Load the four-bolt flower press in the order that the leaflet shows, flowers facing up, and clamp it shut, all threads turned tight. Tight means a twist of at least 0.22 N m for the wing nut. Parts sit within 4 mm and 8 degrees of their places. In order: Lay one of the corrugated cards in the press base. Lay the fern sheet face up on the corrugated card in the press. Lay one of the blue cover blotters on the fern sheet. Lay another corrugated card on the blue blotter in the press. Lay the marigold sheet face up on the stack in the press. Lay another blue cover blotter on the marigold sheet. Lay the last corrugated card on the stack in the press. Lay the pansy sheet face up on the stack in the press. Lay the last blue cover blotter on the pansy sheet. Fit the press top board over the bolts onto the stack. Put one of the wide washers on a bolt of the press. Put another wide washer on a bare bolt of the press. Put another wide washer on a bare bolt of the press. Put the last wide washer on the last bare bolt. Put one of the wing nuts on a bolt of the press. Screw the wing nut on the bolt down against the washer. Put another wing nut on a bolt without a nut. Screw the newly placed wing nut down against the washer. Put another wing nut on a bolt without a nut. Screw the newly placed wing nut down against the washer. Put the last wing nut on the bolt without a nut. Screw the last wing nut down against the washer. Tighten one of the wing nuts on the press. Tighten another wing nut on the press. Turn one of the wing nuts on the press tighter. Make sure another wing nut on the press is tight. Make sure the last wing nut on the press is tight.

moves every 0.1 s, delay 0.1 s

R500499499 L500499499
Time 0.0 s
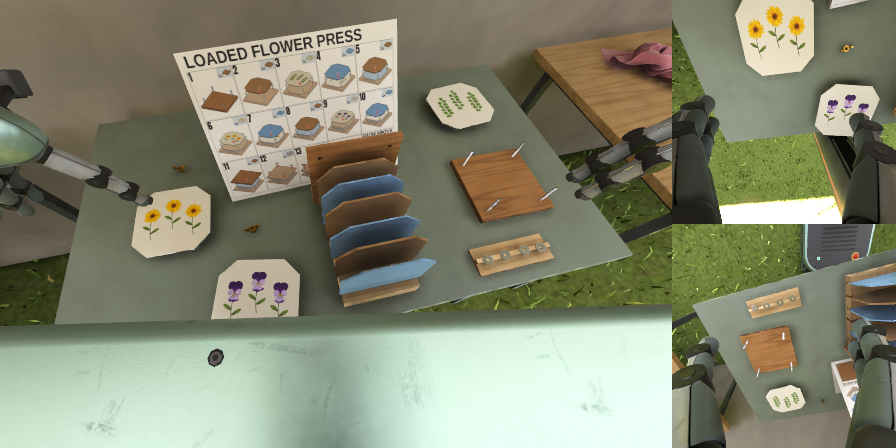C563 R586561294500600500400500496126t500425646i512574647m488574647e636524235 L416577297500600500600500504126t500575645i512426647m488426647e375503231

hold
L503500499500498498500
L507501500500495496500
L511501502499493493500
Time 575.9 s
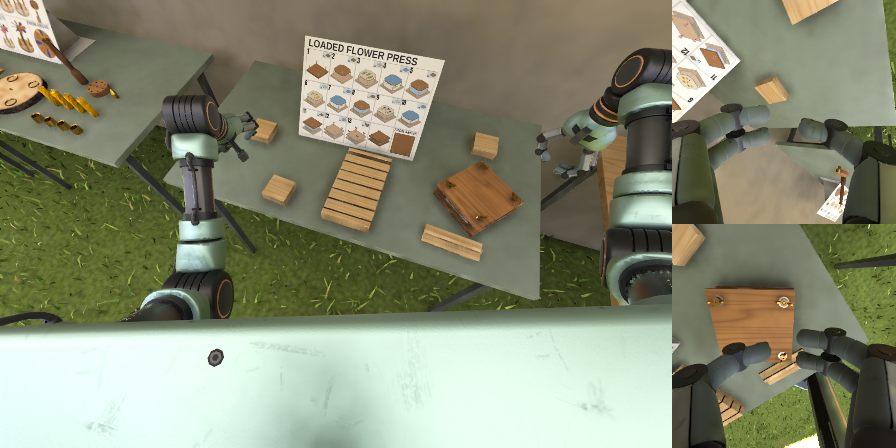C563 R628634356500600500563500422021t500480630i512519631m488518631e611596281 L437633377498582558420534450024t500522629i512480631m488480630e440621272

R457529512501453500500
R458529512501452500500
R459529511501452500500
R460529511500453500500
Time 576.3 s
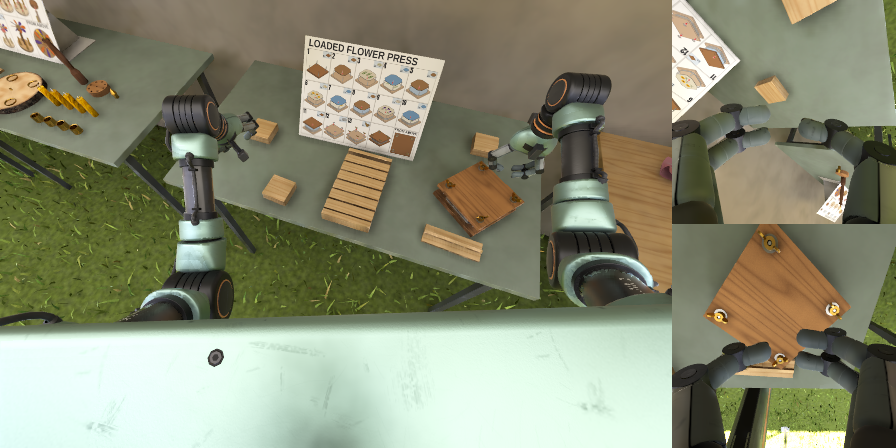C563 R612646361500600500596500474021t500480630i512519631m488518631e598605284 L437633377498582558420534450024t500522629i512480631m488480630e440621272

R459529511500453499500
R458529512501452500500
R462527510501456500500
R476516506500472500500
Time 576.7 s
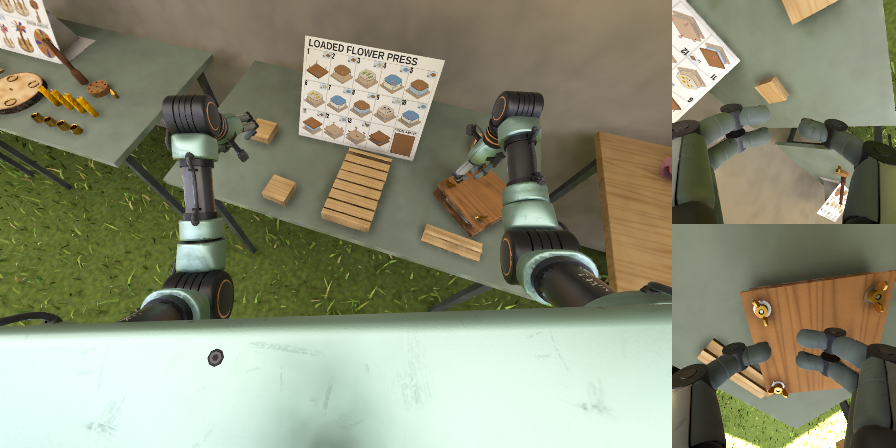C563 R592661367500600500586500551021t500480630i512519631m488518631e583610288 L437633377498582558420534450024t500522629i512480631m488480630e440621272

hold
hold
hold
hold
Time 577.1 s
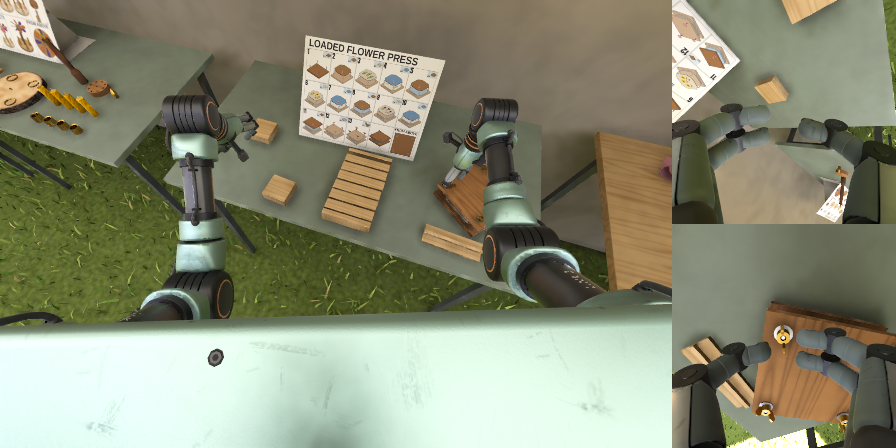C563 R586665369500600500571500571021t500480630i512519631m488518631e578610289 L437633377499582558420534450024t500522629i512480631m488480630e441621272

hold
R499499498500522500500
R499500496501544500500
R500500495501553500500
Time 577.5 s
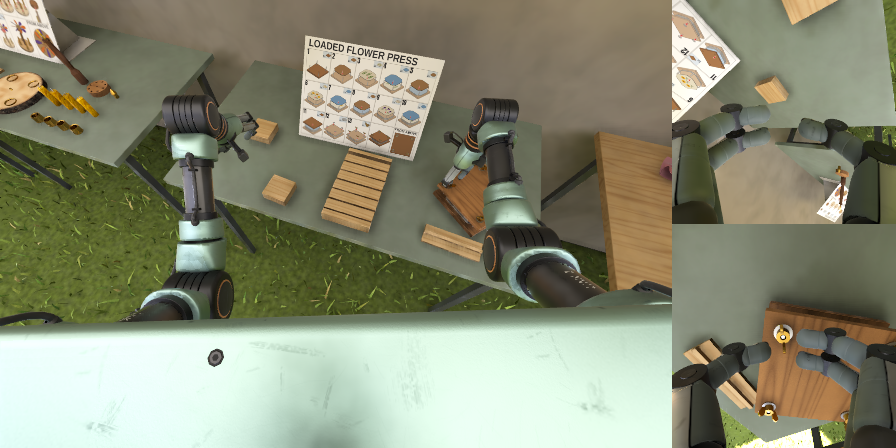C563 R586665369500600500579500562021t500480630i512519631m488518631e578610289 L437633377499582558420534450024t500522629i512480631m488480630e441621272

R500499495500553500500
R499499496500553500500
R499500496500550500500
R499500497500530500500
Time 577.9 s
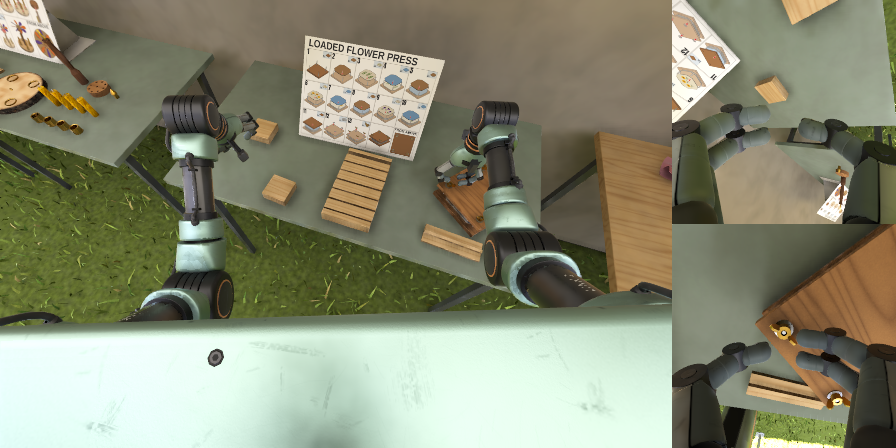C563 R586666367500600500599500486021t500480630i512519631m488518631e578612288 L437633377498582558420534450024t500522629i512480631m488480630e440621272

R500499498500511500500
hold
hold
R499504500500500500500
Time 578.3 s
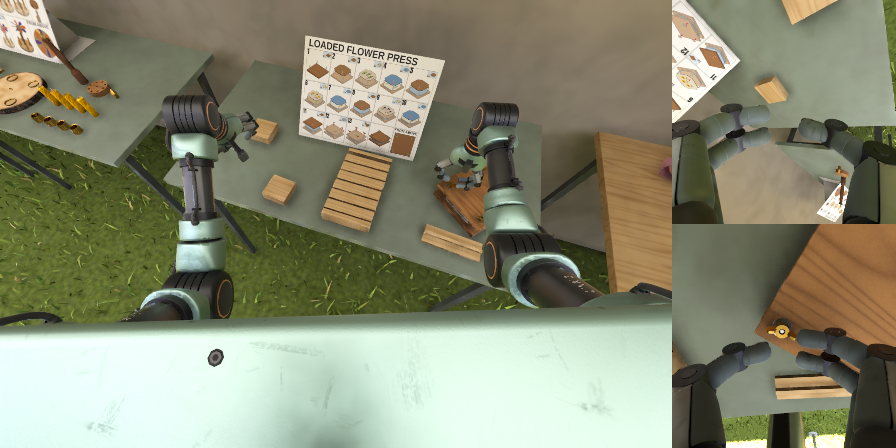C563 R586666367500600500592500460021t500480630i512519631m488518631e579612287 L437633377499582558420534450024t500522629i512480631m488480630e440621272

R499510500500501500500
R499512499
R499511499
R499506499
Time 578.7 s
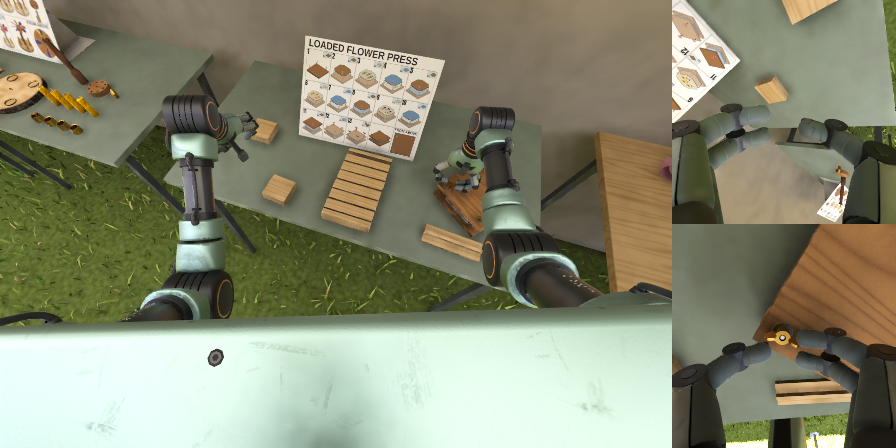C563 R586670367500600500591500459021t500480630i512519631m488518631e578612287 L437633377499582558420534450024t500522629i512480631m488480630e440621272

hold
hold
Rt500504500i500496500m500496500
R500499499t500505500i500495500m500495500
Ri500495500m500495500
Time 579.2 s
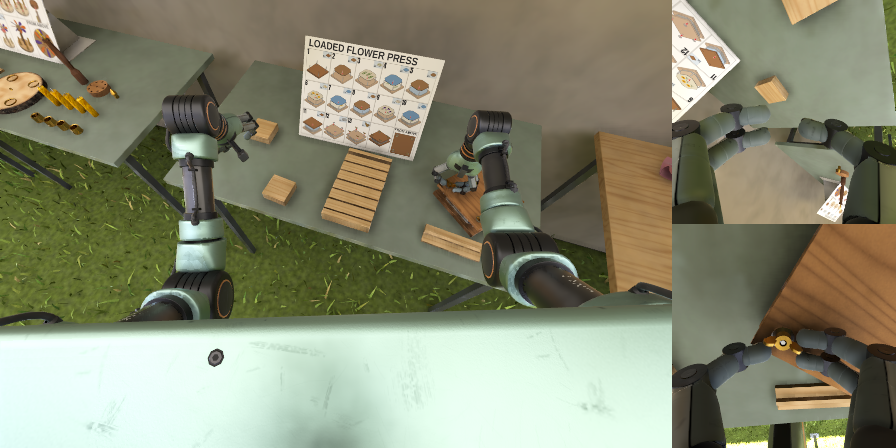C563 R585672367500600500591500460020t500481630i512518631m488518631e578612287 L437633377499582558420534450024t500522629i512480631m488480630e440621272

Rt500504500i500495500m500495500
Rt500503500i500495500m500495500
Rt500503500i500495500m500495500
Rt500498500i500500499m500495500
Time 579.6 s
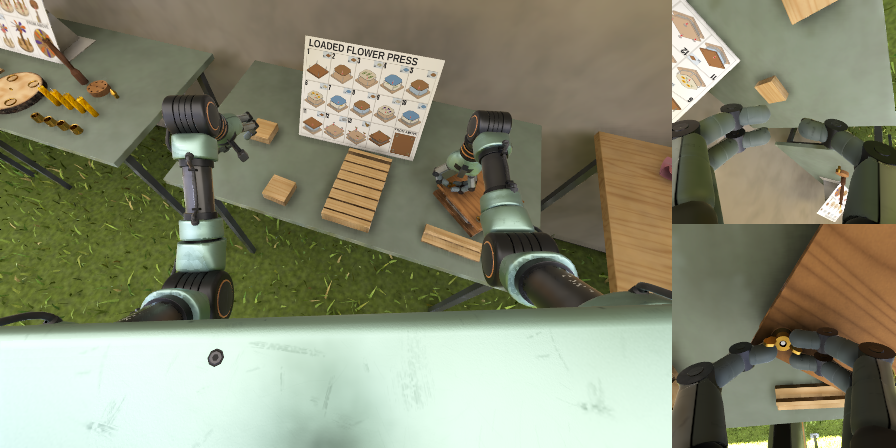C563 R585672367500600500591500460010t500485630i512513631m488512631e578612287 L437633377499582558420534450024t500522629i512480631m488480630e440621272

Rt500498499i500501499m500495500
Rt500503498i500497499m500498499
Rt500510494i500491496m500495496
Rt500515491i500487493m500492493
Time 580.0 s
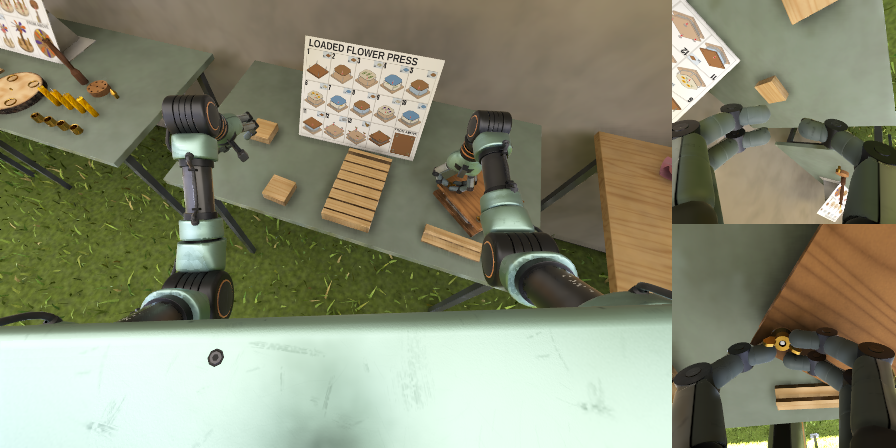C563 R585672367500600500591500460007t500485629i512512630m488506631e578612287 L437633377499582558420534450024t500522629i512480631m488480630e440621272

Rt500511494i500490495m500494496
Rt500512493i500488494m500496498
Rt500512493i500487493
Rt500513492i500485493m500498500
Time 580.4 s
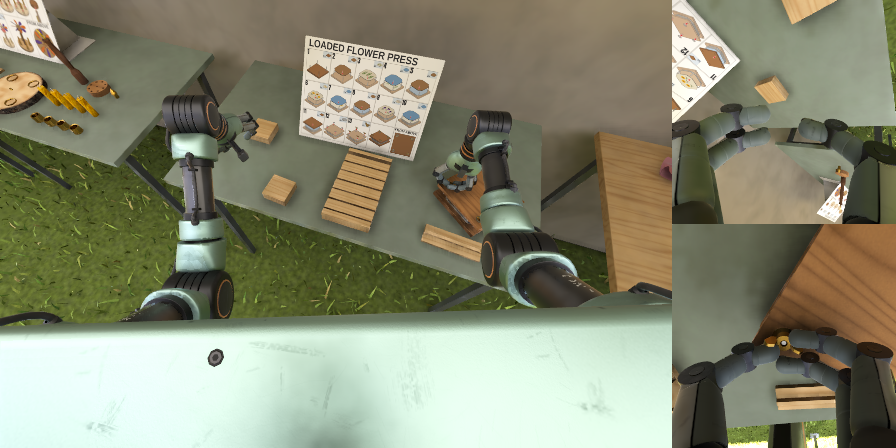C563 R585672367500600500591500460001t500487629i512512631m488500625e578612287 L437633377499582558420534450024t500522629i512480631m488480630e441621272

Rt500514490i500484491m500497499
Rt500516489i500482490m500496498
R501501498
Ri500481490m500496498
Rt500516489
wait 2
R501502498500504500500
R500504498500508500500
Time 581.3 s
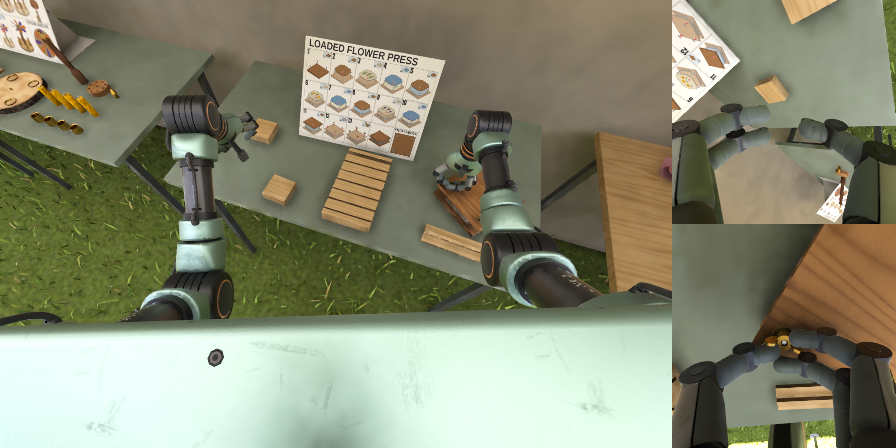C563 R585672367500600500591500460000t500488630i512512632m488498626e578612288 L437633377499582558420534450024t500522629i512480631m488480630e441621272

R500506498500510500500
R500507499500511500500
R500508499499512501500
R500509498499512501500
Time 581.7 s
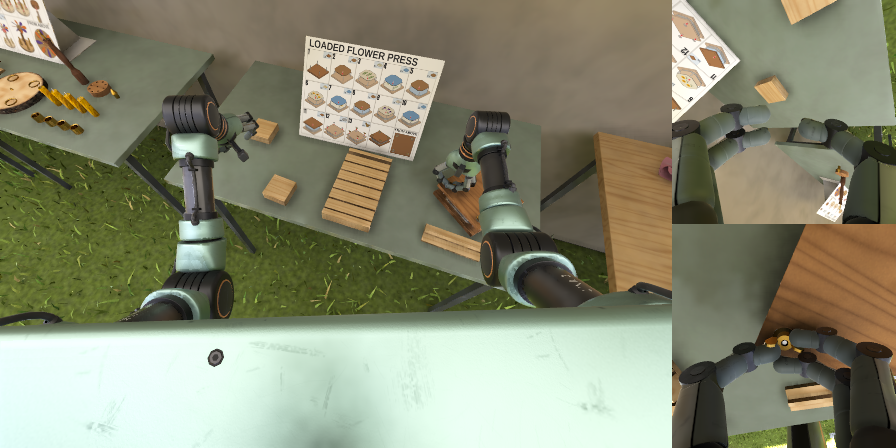C563 R585672368501600501584500446000t500488630i512513632m488498626e578612288 L437633378499582558420534450024t500522629i512480631m488480630e441621273

R501509498
R501509498499503500500
hold
hold
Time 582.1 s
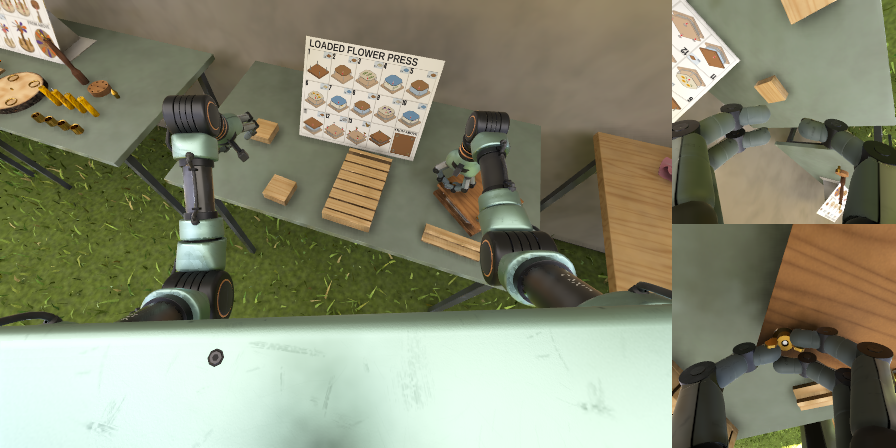C563 R585672368501600501580500439000t500489629i512513632m488498626e578612289 L437633378499582558420534450024t500522629i512480631m488480630e441621273

R501509498499505501500
R501509498499507501500
R501508498499506501500
hold
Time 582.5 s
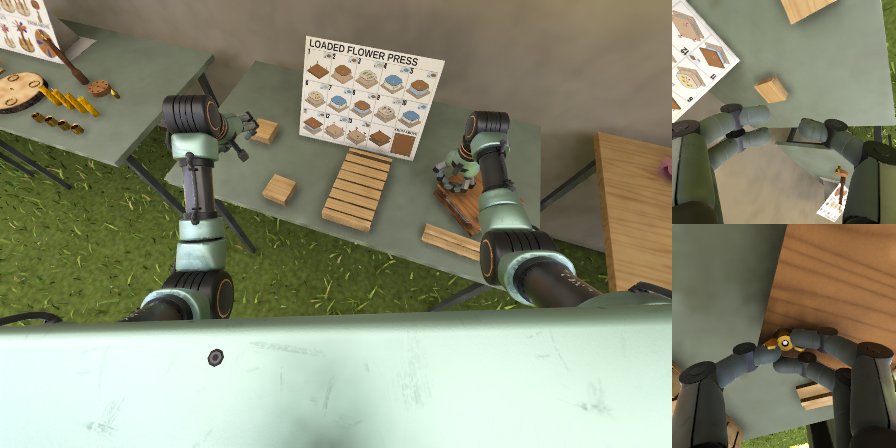C563 R585672369501600501576500435000t500489629i512513632m488497626e578612289 L437633378499582558420534450024t500522629i512480631m488480630e441621273

hold
R501508498499505501500
R501508498499508501500
hold
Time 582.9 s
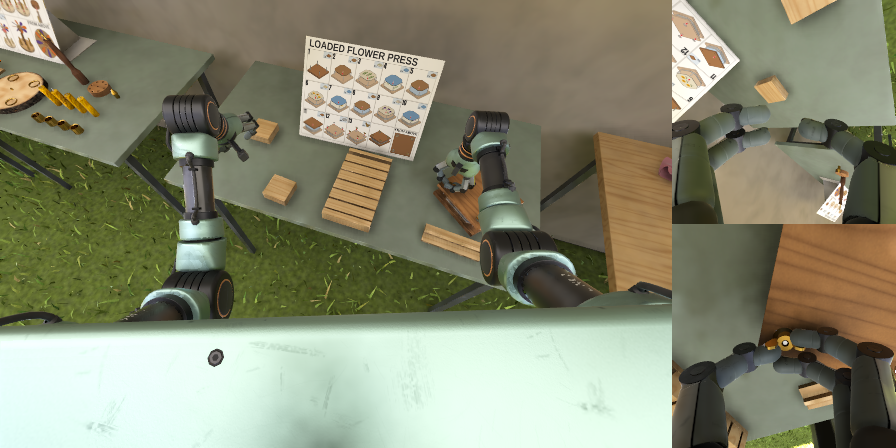C563 R585672369500600501574500432000t500489629i512514632m488497626e578612289 L437633378499582558420534450024t500522629i512480631m488480630e441621273

hold
R501505498499501500500
R501503499499498500500
R500501499499497501500
